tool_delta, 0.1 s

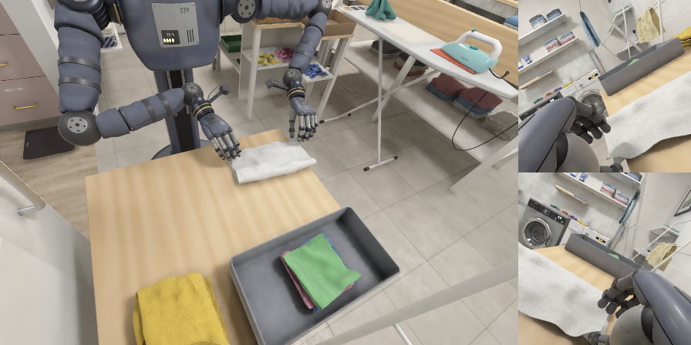R -18 555 525, 44 83 -33, 43 -52 -74, 32, tips 15 23 125, 21 70 125, 4 70 125, -13 69 122, -28 71 109. L 200 556 629, 1 83 -55, -32 52 79, 42, tips 15 -18 124, 21 -75 126, 4 -75 125, -12 -74 122, -28 -76 109. Base. Camera 1389, 9 77 63, 99 -12 0

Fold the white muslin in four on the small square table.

R499497497500500500499t500500500i500499500m500500500r500500500l500500500 L499503497500500500499t500500499i500500499m500500500r500500500l500500500 B500500500
